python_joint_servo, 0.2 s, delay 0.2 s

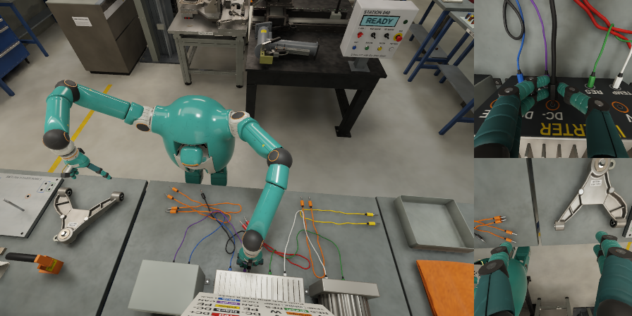R joints 4 127 21 107 -52 90 -63, 346 -380 1146, -1 -1 -100, 0 -100 1, 126, tips 0 -75 146, 12 74 147, -12 74 147. L joints 112 59 -119 72 -60 60 112, 593 314 943, 10 -1 -99, 3 100 -1, 10, tips 0 14 145, 12 -13 146, -12 -13 145. Torso joints 473. Base. Camera 815 285 1972, -59 -5 -80, -8 100 0
right.servo_j([0.073, 2.210, 0.366, 1.871, -0.912, 1.575, -1.093])
right.gripper.move(0.126)
right.move_thumb(0.000, -0.075, 0.146)
right.move_index(0.012, 0.074, 0.147)
right.move_middle(-0.012, 0.074, 0.147)
left.servo_j([1.963, 1.037, -2.082, 1.249, -1.046, 1.054, 1.947])
left.gripper.move(0.010)
left.move_thumb(0.000, 0.014, 0.145)
left.move_index(0.012, -0.013, 0.146)
left.move_middle(-0.012, -0.013, 0.145)
torso.move(0.473)
base.move(0.000, 0.000, 0.000)

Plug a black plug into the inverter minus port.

right.servo_j([0.062, 2.217, 0.369, 1.865, -0.908, 1.569, -1.099])
left.servo_j([1.917, 0.964, -2.049, 1.090, -1.009, 1.099, 1.874])
left.gripper.move(0.000)
left.move_thumb(0.000, -0.014, 0.129)
left.move_index(0.012, 0.012, 0.133)
left.move_middle(-0.012, 0.010, 0.134)
